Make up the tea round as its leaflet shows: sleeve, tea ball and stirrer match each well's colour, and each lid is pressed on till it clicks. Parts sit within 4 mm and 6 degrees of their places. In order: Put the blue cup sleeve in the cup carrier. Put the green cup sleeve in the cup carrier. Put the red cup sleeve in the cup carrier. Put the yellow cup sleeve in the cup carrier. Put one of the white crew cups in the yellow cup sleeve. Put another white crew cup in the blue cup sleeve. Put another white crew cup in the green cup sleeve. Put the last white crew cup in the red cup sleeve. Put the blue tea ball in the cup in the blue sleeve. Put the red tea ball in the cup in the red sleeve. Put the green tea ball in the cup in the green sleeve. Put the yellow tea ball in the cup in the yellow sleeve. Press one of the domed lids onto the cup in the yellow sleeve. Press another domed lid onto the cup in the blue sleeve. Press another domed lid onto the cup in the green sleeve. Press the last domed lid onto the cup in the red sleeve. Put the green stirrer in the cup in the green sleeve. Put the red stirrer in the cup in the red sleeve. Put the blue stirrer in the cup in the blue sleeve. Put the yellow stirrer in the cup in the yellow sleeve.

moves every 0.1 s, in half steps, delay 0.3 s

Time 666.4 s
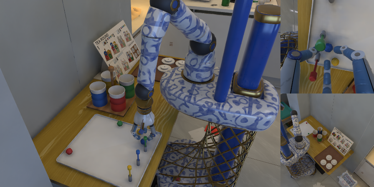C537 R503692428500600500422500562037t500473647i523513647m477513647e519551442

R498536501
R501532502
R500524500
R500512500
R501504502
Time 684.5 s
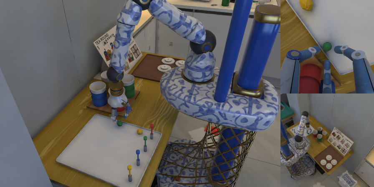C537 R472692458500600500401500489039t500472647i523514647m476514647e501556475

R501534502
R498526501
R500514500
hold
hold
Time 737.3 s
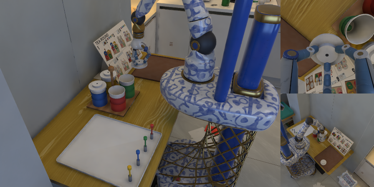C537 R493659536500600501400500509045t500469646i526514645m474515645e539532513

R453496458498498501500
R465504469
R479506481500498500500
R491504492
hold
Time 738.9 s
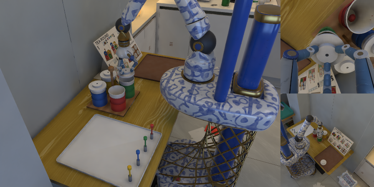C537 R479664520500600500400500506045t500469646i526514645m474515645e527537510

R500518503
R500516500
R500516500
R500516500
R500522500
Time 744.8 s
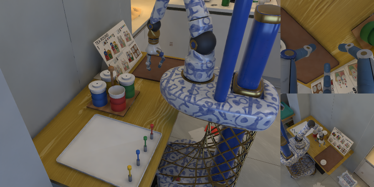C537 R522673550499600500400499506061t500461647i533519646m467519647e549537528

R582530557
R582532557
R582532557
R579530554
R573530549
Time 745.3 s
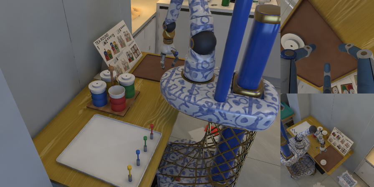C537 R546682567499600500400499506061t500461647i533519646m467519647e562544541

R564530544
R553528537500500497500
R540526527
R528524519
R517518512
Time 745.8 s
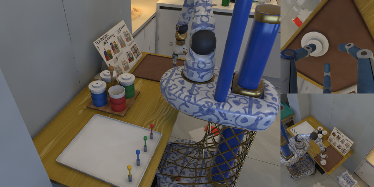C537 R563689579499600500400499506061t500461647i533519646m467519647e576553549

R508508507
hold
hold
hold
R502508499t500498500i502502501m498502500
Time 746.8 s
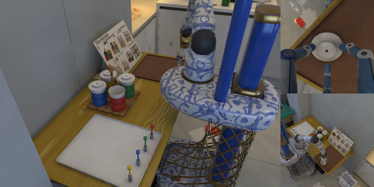C537 R569697583500600500400500506065t500460647i535520647m465520647e577559553

hold
R500502500
hold
hold
Rt500506500i495498500m505497500
Rt500511500i490495500m510494500
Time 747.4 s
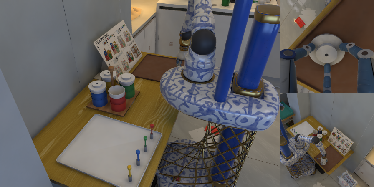C537 R569700583500600500400500506066t500459647i536520646m465520647e577562555

Rt500511500i490494500m510494500
Rt500503499i496498499m505497499
Rt500508497i491495497m510494496
Rt500514494i484491493m517490492
Rt500517494i481489492m520488491
hold
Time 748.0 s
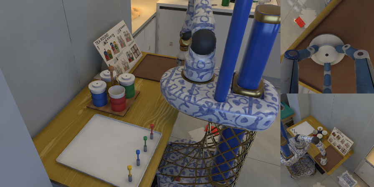C537 R569701583500600500400500506047t500468646i527516646m473516646e577562555

R500490500
R499472498i483489492
R493454495500498500500m518488492
R484442490
R464436480500496500500
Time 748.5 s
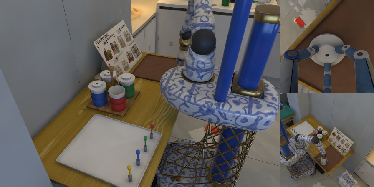C537 R569698583500600500400500506044t500470646i525515645m474516645e577560554

R444438468498494501500
R426444459498494501500
R416452452498494501500
R409458450500492500500
R406460450500492500500
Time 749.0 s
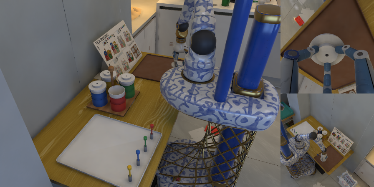C537 R557682577500600500400500502044t500470646i525515645m474515645e571546543

R406460447498492501500
R409460447498492501500
R407460449498490501500i484488492e471478461
R407462449498490501500
R411462446498492501500
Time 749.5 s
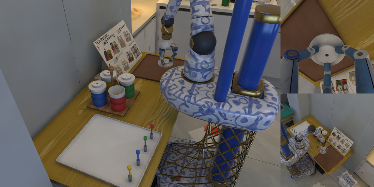C537 R533671562500600501400500495044t500470646i525515645m474515645e557537531

R411460443498492501500
R414458438498490501500
R420460433498490501500
R427460428498492501500
R432460421498492501500
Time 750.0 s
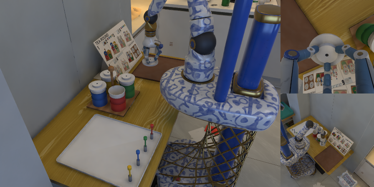C537 R509660547500600501401500486044t500470646i525515645m474515645e550532520

R434460417498490501500m517487492
R436460418498490501500
R438460416497490500500
R437460415497492500500
R435460416498492501500
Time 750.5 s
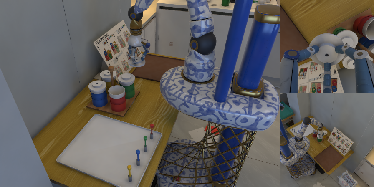C537 R491649526500600501402500478044t500469646i525515645m474515645e546528508

R436460418500492500500
R437466415500492500500
R437478415498492501500
R443506423498492501500
R456544443498492501500
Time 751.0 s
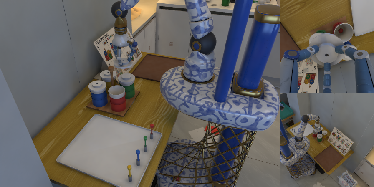C537 R474638503500600501404501471044t500469646i525515645m474515645e540529502

R472568466498494501500i485488493e444532517
R487572484498496501500
R499562496498496501500
R503548500
R501532502
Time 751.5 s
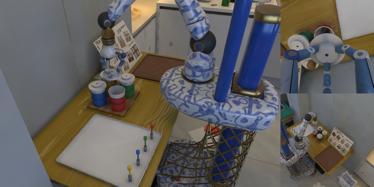C537 R464649489501600500406501465044t500469646i525514645m474515645e526536504

hold
hold
hold
hold
R505508503
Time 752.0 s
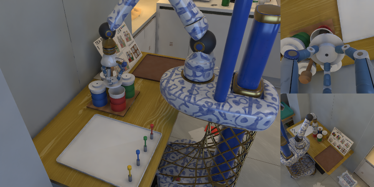C537 R464657489500600500407500464044t500469646i525514645m474515645e522539505

R513518507
R516526507
R513530507i485487493m516487493
R509534505
R505536503
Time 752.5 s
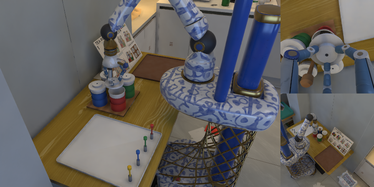C537 R466660490500600500407500464044t500469646i525514645m474515645e521539505

R504532502
R503526500
R502522499
R500518500
R498516501
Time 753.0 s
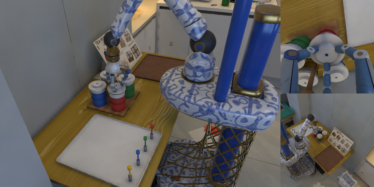C537 R468669491500600500407500464044t500469646i526514645m474514645e517543506

R500516500
R500522500
R501526502i482491493m519490492
R500528500
R500532500
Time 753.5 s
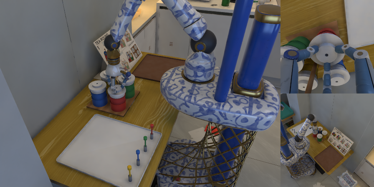C537 R468671491500600500407500464044t500469646i526514645m474514645e515544506

hold
R498530501
R498522501
R500514500
R500500500
R498486501
R498474501
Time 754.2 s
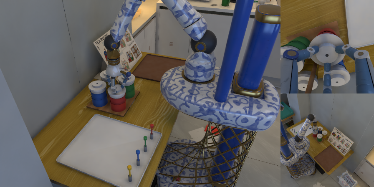C537 R468671491500600500407500464044t500470645i526515645m474515645e515544506

R498466501
R498468501
R497476503
R497486503
hold
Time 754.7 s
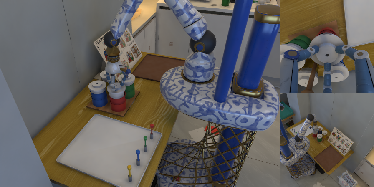C537 R467666491500600500407500464044t500470646i525515645m474516645e519541506

hold
hold
R503510497
R505520496
R503528497
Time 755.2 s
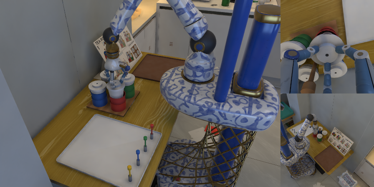C537 R467663492500600500407500464044t500470646i525515645m474516645e520540506

R500530500
R500528500
R500522500i483488492m519488492
R500512500
R500506500501498502500
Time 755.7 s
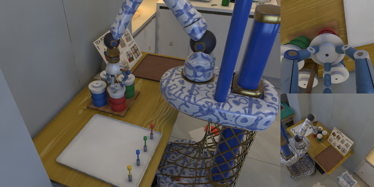C537 R468670491500600500407500464044t500470646i525515645m474516645e516543506

hold
hold
R500506500500500500500t500512496i487492495m514491494
Rt500504499i495497499m505497499
Rt500499500i501500500m499500500
Rt500499500i501501500m499501500
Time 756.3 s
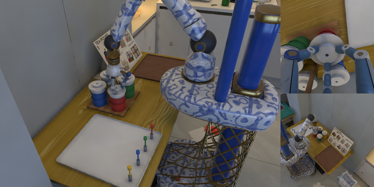C537 R468671491500600500407500463046t500469646i526515645m474516646e515544505

Rt500498500i502501500m498501500
Rt500498500i502501500m498501500
Rt500495501i505503501m495502501
Rt500493501i506504502m494503501
Rt500492501i508504502m493504501
Rt500492502i508505503m492504502
R501502502t500493502i508505503
R501492502i508505502m494503502
R500478500i508505501m495502501
R500466500t500501500i502501500m499500500
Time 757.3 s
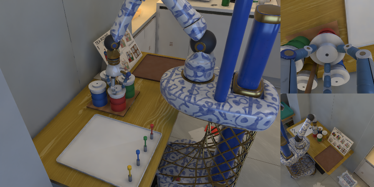C537 R468671491500600500407500463058t500462646i531518646m468519646e515544505

R500464500t500503499i498498499m503498499e522484505
R500478500i496497499
hold
Rt500501500i498499500
hold
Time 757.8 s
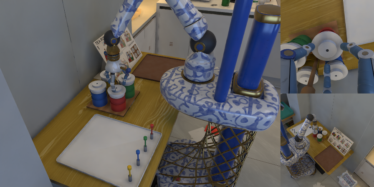C537 R468664491500600500407500463066t500460647i536521647m465520647e520540506

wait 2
R507492487t500505500i495498500m505498500
R514486473t500511500i490495500m509495500
R522488457t500512500i490494500m510494500
R527494445t500511500i490494500m510494500
R532500431t500504498i495497498m505497498
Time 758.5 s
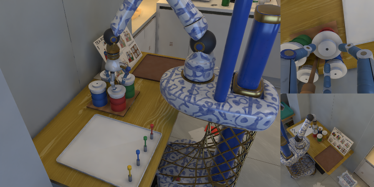C537 R469663489500600500407500463057t500464647i531518647m468518646e521539504

R537504419t500502500i499499500m501500500
R542508412t500501500i499499500m501500500
R544510408t500507498i491495497m509495497
R546512407t500501500i499500500m500500501
R544512405t500502500i498499500m502499500
